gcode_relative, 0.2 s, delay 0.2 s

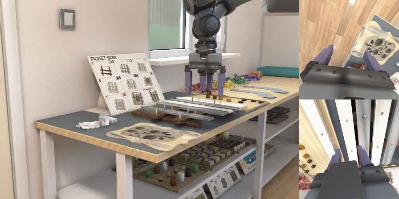R 313 -262 109, 0 0 -100, 42 91 0, 54. L 278 305 182, 0 0 -100, 98 -18 0, 94. Base. Camera 195 1369 354, 24 -95 -19, -97 -24 0

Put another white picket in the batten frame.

T1 G91 G1 X-10.7 Y-32.5 Z-9.0
